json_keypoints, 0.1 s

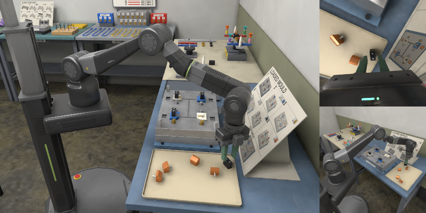R 545 -550 53, -1 1 -100, 100 9 -1, 31. Base. Camera 104 -1207 687, 23 84 -49, 96 -28 -2
{"arm": {"points": [545.9, -550.7, 173.2, 519.5, -552.3, 53.3, 570.6, -547.8, 53.0]}, "base": [0.0, 0.0, 0.000]}

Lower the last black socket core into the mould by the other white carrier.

{"arm": {"points": [546.3, -550.9, 164.0, 519.9, -552.4, 44.1, 571.1, -547.9, 43.8]}, "base": [-0.1, 0.2, 0.000]}
